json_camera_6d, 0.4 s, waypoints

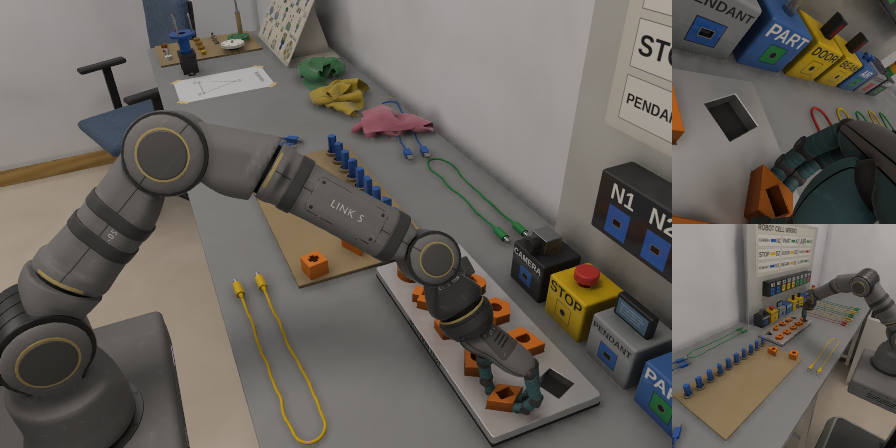R 215 217 721, 9 83 56, 79 28 -54, 25, tips 13 19 104, 20 57 105, 6 57 106. Base. Camera 635, -7 -82 -56
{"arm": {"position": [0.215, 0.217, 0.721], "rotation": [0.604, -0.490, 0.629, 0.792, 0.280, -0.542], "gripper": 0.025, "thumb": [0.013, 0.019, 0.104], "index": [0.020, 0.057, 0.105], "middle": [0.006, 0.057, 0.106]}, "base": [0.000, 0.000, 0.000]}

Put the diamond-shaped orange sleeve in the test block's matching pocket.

{"arm": {"position": [0.213, 0.198, 0.710], "rotation": [0.604, -0.490, 0.629, 0.792, 0.280, -0.542], "gripper": 0.031, "thumb": [0.013, 0.016, 0.104], "index": [0.020, 0.061, 0.106], "middle": [0.006, 0.060, 0.106]}, "base": [0.000, 0.000, 0.000]}
